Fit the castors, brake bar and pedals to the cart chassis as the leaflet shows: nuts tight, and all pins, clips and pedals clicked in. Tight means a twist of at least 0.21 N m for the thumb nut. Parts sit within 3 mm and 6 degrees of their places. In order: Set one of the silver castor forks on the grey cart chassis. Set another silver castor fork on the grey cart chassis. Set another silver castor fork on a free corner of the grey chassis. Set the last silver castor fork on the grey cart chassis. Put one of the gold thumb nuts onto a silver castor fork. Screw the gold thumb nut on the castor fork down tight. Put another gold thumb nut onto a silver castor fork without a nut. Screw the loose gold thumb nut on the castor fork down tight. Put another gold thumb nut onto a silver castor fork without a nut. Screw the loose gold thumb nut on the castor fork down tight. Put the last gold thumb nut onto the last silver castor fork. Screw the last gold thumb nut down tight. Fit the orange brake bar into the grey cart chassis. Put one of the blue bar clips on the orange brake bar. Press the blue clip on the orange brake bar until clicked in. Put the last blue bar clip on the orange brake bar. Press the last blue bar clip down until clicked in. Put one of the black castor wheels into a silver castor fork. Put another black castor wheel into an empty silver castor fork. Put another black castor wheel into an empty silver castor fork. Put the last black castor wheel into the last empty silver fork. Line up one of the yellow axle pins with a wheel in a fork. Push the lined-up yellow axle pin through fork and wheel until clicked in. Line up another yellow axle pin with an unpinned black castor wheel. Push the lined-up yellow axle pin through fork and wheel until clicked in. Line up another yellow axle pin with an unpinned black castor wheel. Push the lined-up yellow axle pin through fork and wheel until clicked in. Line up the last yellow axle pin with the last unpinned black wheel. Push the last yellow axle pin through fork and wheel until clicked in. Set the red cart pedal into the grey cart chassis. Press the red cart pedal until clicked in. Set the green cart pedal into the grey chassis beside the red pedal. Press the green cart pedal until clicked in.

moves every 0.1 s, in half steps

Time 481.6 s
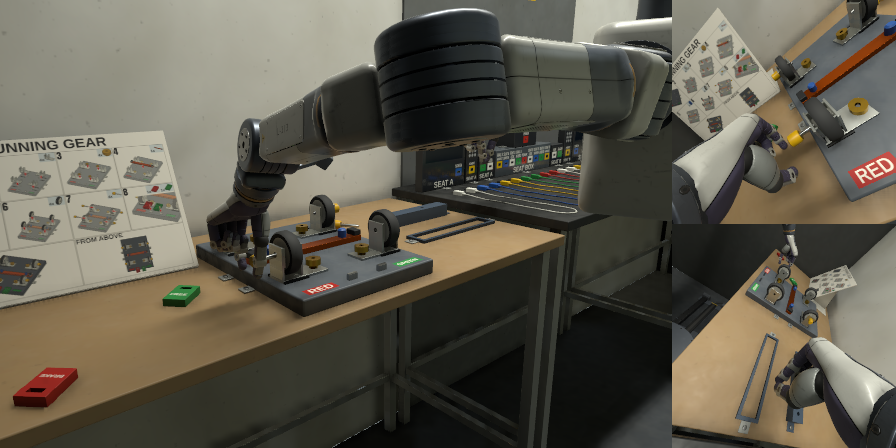C515 R593543562500600499412500452000t514538624i518549625m506544569r490541561l478540555e695501576 L470567442500600500563500422018t515476624i515430626m506457574r490460566l479460559e525500354

Ri500502500 Ll500501501
Ri500502500
Ri500502500
Ri500502500 L502498501
Ri500502500 L504498505
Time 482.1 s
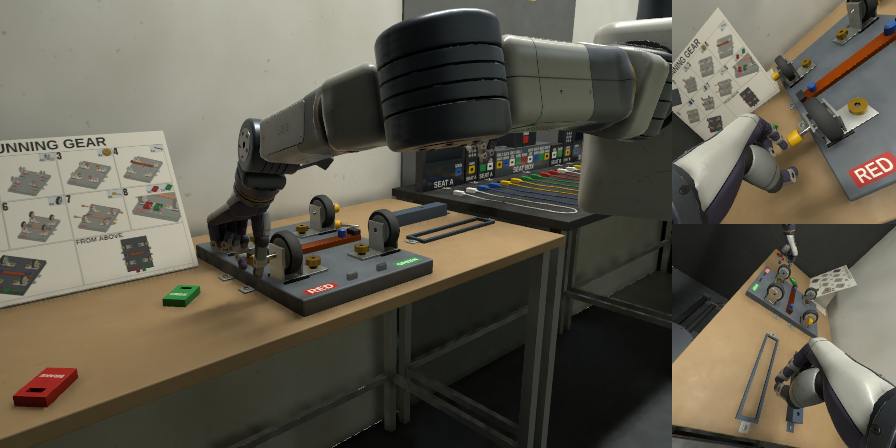C515 R594543562500600499412500452000t514538624i518549625m506544569r490541561l478540555e695501576 L470567442500600500563500422018t515476624i515430626m506457574r490460566l479461560e525500354

Ri500502500 L508498506
Rt500503499i500502500 L509500509
Ri500502500 L511500508
Ri500502500 L511500508
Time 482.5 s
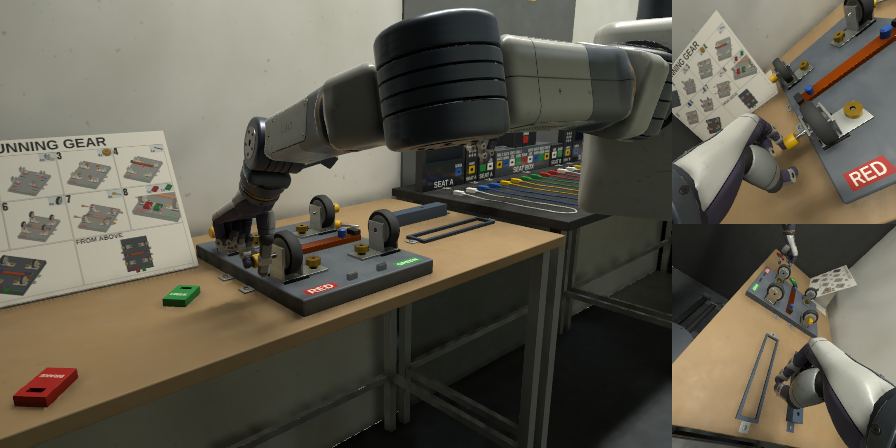C515 R593543562500600499412500452000t514537624i518549625m506544569r490541561l478540555e695501576 L472566444500600500563500422018t515476624i515430626m506457574r490460566l479461560e525500354

Ri500502500 L511500508
Ri500502500 L510500510500502500500
Ri500502500 L514498512i501502500
Ri500502500 L517498516
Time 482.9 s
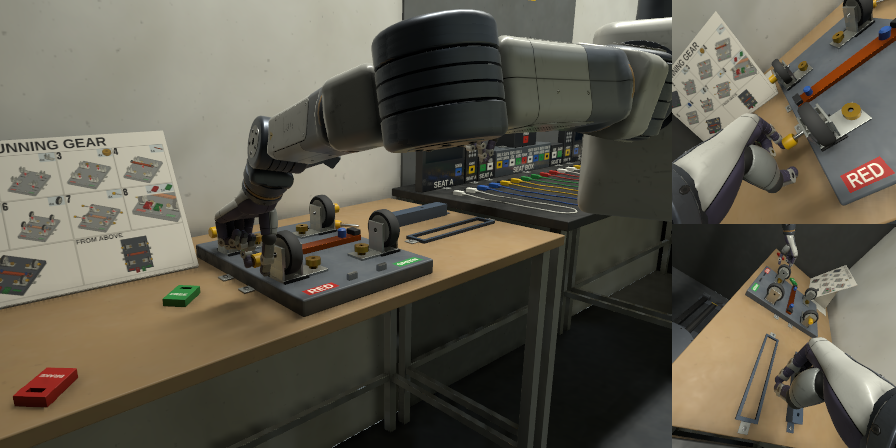C515 R593543562500600500412500452000t514537624i518549625m506544569r490541561l478540555e695501576 L472566445500600500563500422019t515476624i514428626m506457574r490460566l479461560e525500354

Ri500502500 L518500517
Ri500502500 L520500517i502504499
Ri500502500 L524500519i502505499
Ri500502500 L525498520i502506499
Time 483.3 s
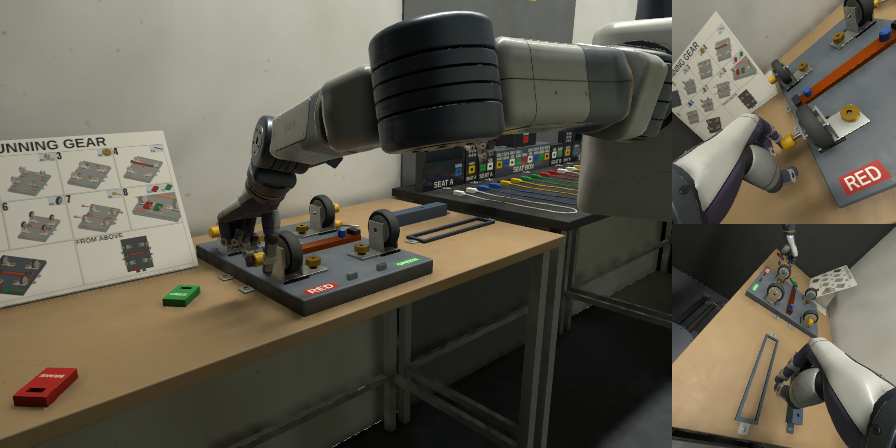C515 R593543562500600500412500452000t514537624i518549625m506544569r490541561l478540555e695501576 L473566445500600500564500423020t515476624i514427625m506457574r490460566l479461560e525500354

Ri500502500 L527498521i502507499
Ri500502500 L525498520i502508499
Ri500502500 L522500518
Ri500502500 L519500515i503507499
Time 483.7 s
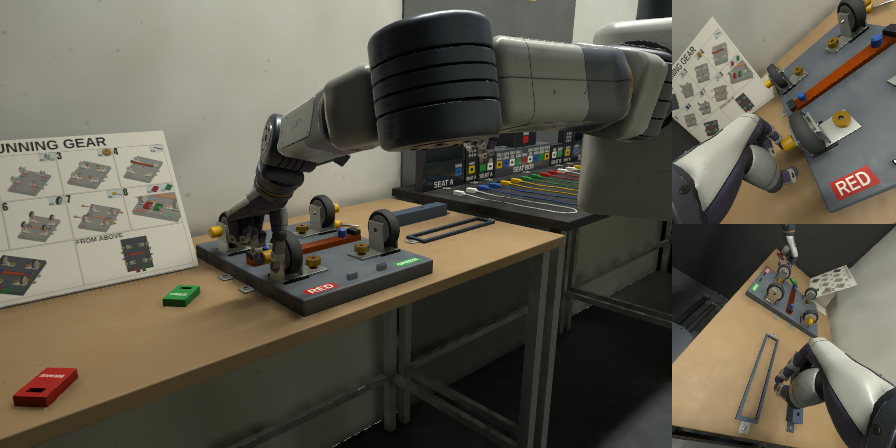C515 R593543562500600500412500452000t514537624i519549625m506544569r490541561l478540555e695501576 L476566448500600500564500423018t515476624i514430625m506457573r490460566l479461560e524500355

Ri500502500 L517500511
Ri500502500
Ri500502500 L513500509i502506500
Ri500502500
Ri500502500 L511500508t500498500i502505500
